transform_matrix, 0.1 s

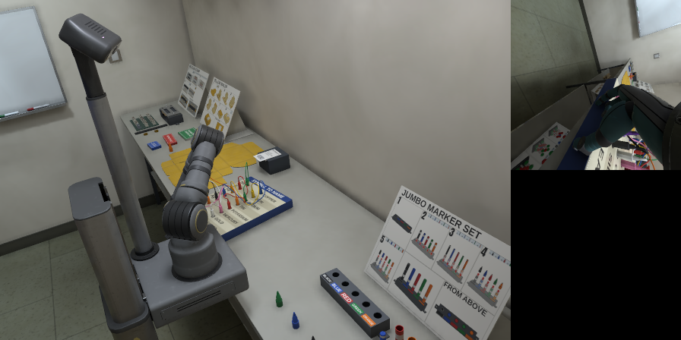R 129 402 24, 42 7 -91, -16 99 0, 47, tips 13 -2 103, 14 79 105, 5 36 63. Base. Camera -123 -1073 981, 32 84 -45, 90 -42 -14
matrix: -0.895 -0.162 0.417 0.129 -0.147 0.987 0.067 0.402 -0.422 -0.002 -0.907 0.024; gripper: 0.047; thumb: 0.013 -0.002 0.103; index: 0.014 0.079 0.105; middle: 0.005 0.036 0.063
base: 0.000 0.000 0.000

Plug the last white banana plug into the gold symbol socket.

matrix: -0.900 -0.118 0.420 0.136 -0.108 0.993 0.048 0.419 -0.423 -0.002 -0.906 0.024; gripper: 0.048; thumb: 0.012 -0.002 0.103; index: 0.013 0.081 0.104; middle: 0.005 0.037 0.062
